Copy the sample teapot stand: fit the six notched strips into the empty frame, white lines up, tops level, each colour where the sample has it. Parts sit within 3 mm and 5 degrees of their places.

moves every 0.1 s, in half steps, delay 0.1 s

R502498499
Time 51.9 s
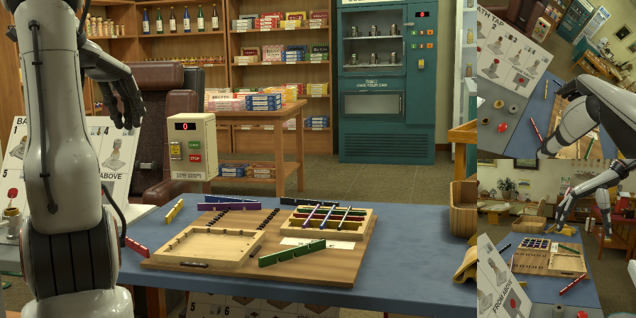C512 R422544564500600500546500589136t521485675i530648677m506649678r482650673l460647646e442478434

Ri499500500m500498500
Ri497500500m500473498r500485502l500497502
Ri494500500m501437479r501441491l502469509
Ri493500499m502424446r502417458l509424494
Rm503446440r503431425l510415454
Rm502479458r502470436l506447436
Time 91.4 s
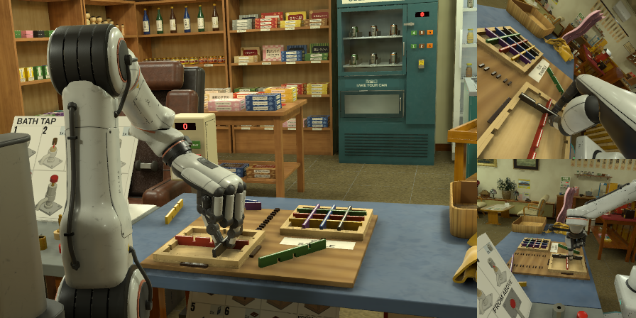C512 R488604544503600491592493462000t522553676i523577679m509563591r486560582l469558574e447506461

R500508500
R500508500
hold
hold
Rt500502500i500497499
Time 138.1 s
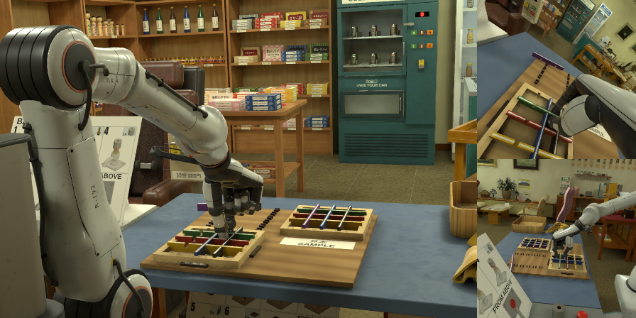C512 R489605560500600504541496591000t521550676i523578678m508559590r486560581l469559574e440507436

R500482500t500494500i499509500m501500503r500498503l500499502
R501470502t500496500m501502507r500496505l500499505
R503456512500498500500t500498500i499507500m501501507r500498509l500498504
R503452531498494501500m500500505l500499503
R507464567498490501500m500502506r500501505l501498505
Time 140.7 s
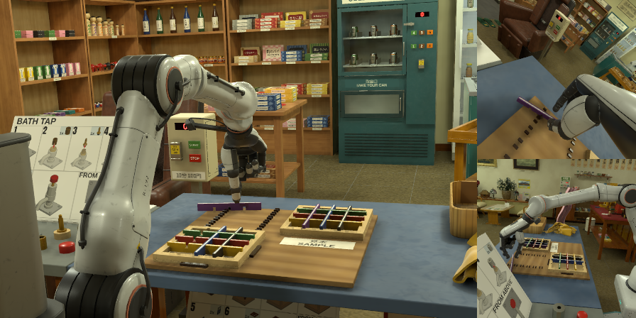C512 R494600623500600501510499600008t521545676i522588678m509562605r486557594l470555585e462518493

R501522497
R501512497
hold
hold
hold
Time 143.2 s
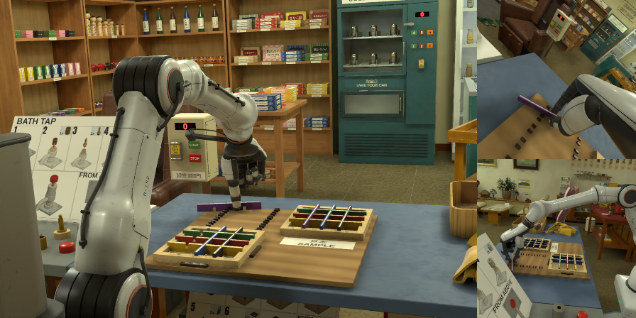C512 R494606623500600502509498600000t521553676i523577678m509561598r486557588l470557579e462519494

R500490496502508499500m500500496r500501496l500501497
R501478497
R501462497m500501497r500501497l500501497
R499450498
R494444483498490501500m500502498r499502498
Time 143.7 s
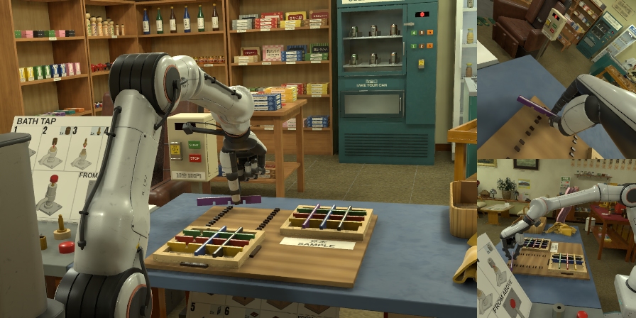C512 R494600623500600502514498599000t521553676i523577678m509562593r486559583l469558575e461518492

R485446453498472501500
R478460427498458501500
R472478414497448502500
R470490408497444502500
R469496406495444503500
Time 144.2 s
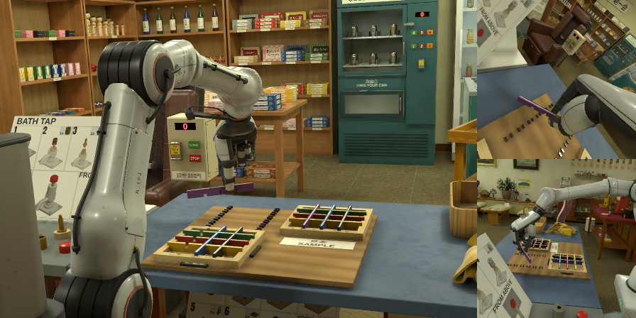C512 R489590607501600502480498598000t521553676i523577678m509564591r485560581l469559574e460513482

R468498407494444501500
R468502407494442501500
R469500409495444503500
R468500404494442501500
R467502405492442503500
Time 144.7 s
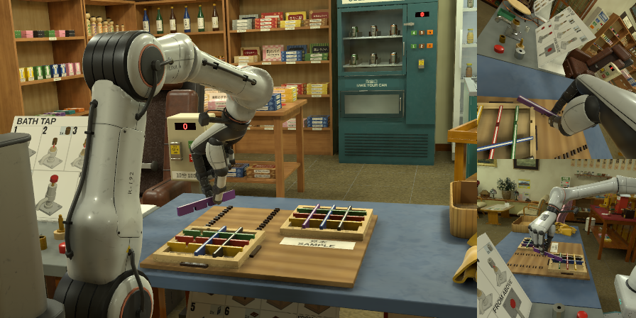C512 R480590583502600502433500574000t521553676i523577678m509564591r485560581l469559574e457509471

R468508407492444503500
R472520418494450501500
R480530437494462501500
R487532461494476501500
R494526483494490501500
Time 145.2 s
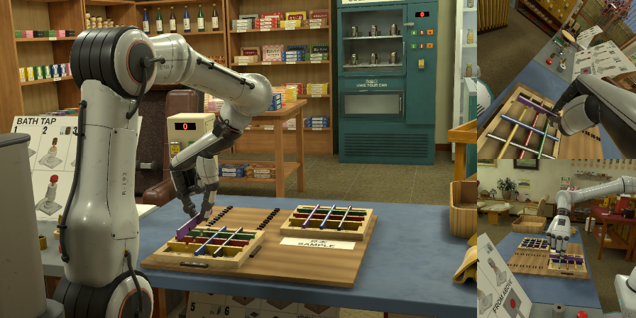C512 R473594563503600501408502540000t521553676i523577678m509564591r485560581l469559574e455507465

R500518496
hold
hold
R499498498
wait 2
Ri501494498m499498499
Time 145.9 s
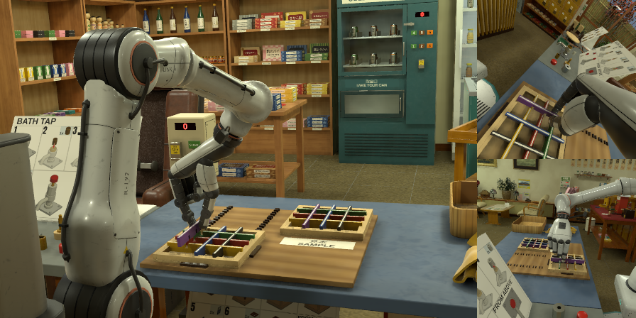C512 R472598562502600499407503538000t521553676i523577678m509563591r485560581l469559574e456508467

hold
hold
Rm499498499
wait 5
R500502496502502499500
R499508494502504496500
R500510496
R501510497
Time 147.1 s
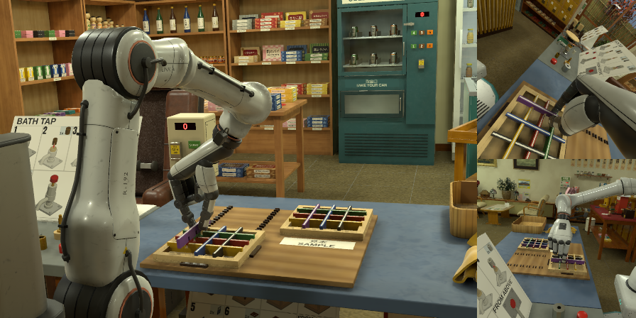C512 R472598562503600500408503539000t521553676i523577678m508561590r485560581l469559574e455508466

R502510499501500502500
R501510497
R499506498501500502500
R496504498
R494502499501500502500
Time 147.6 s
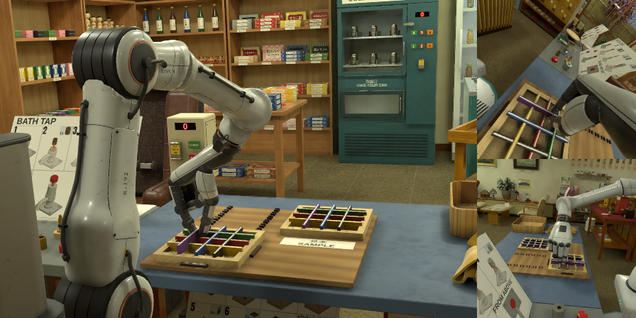C512 R472601561503600500408503539000t521553676i523577678m508561590r485560581l469559574e455508466

R496502498501500506500
R505502497504500510500
R510504496505500511500
R505504497
R500502500499500503500
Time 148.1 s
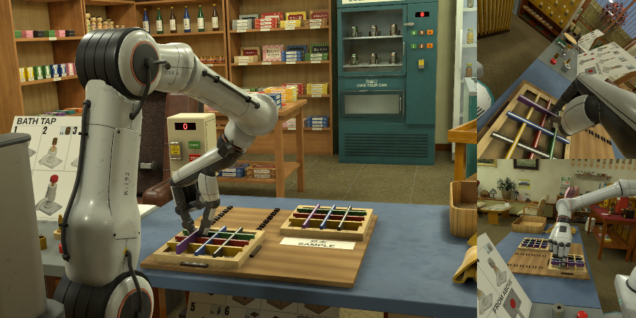C512 R472602561497600503408496539000t521553676i523577678m508561590r485560581l469559574e456508467

R497504499
R499506498
R499506498
R499506498
hold
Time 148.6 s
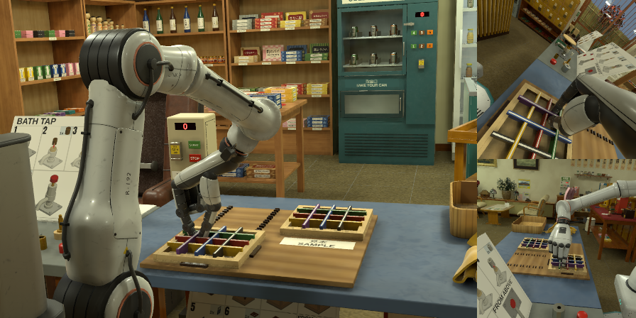C512 R472604561496600502408495539000t521553676i523576678m508561590r485560581l469559574e457508468

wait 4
Rt500503499i500497499m500499500
R501502497t501500500i500499500m500500499
R501500497t500499500i500501500m500501500
Rt500498500i500502500m500501500
R500496500t500498500i500503500
R500492500t500497500i499503500m500499500
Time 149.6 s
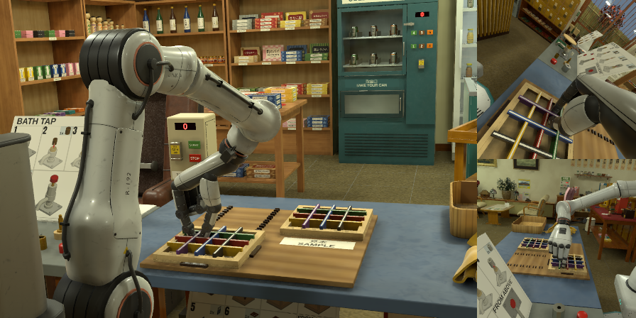C512 R472604561496600502408495539000t521551676i523578678m508561591r485560581l469559574e457508468

R499480498t500494500i498509500m500498504r500498503l500499502
R501466497t501496500m500500510r500498506l500500505
R502446499i499507500m501501509r500499505l500499505
R500432500m501500505r500500503l500499505
R500420500m500500503r500500503
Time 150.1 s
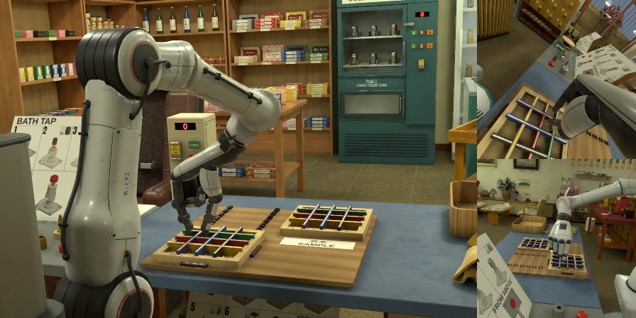C512 R472597561496600503408495539007t522546676i522587678m509561599r486558587l469558578e456508466

R500414500m500500503r500500503l501500502
R502416499m500500503r500500503l501500502
R502424499m500501503r500500503l501500502
R503440501498502501500r500500503
R500460500l501499501
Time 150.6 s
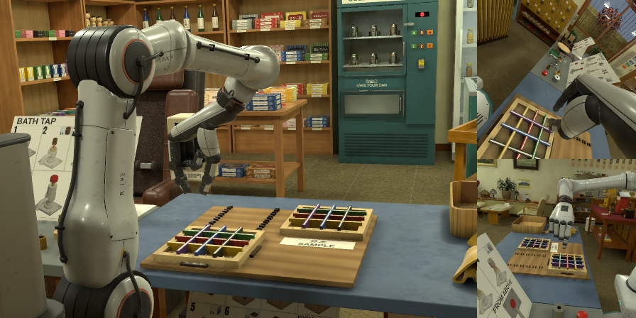C512 R472575561496600503408495539007t522545676i522588678m509560604r486558591l469557582e454507463

R500478500m500501501r500499502
R500490500l501499501
hold
R501498497
hold
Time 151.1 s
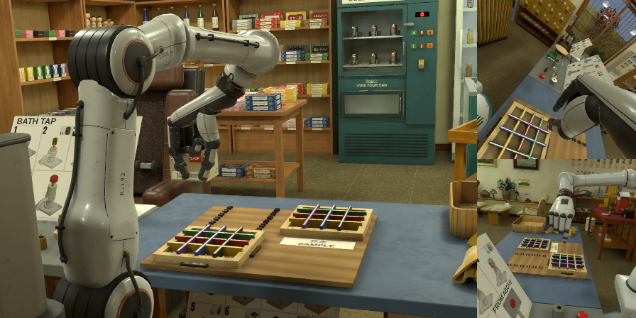C512 R472569561496600502408495540008t522545676i522588678m509562605r486557594l470556584e454507463

hold
hold
hold
hold
hold
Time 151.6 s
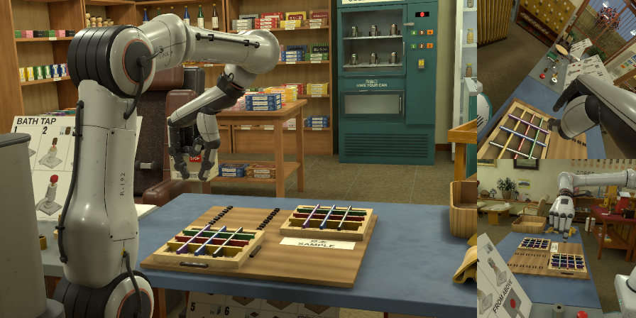C512 R472569561495600502408495540008t522545676i522588678m509562605r486557594l470556584e454507463

hold
hold
hold
hold
hold
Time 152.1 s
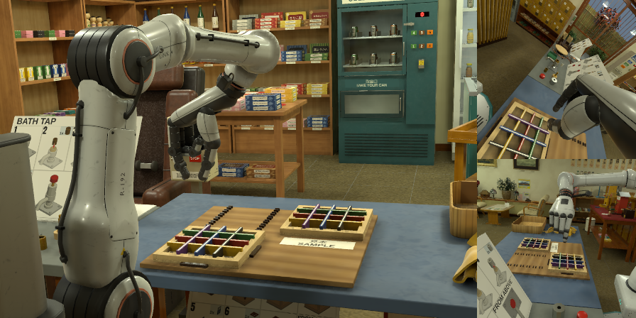C512 R472569561495600502408495540008t522545676i522588678m509562605r486557594l470556584e454507463

done
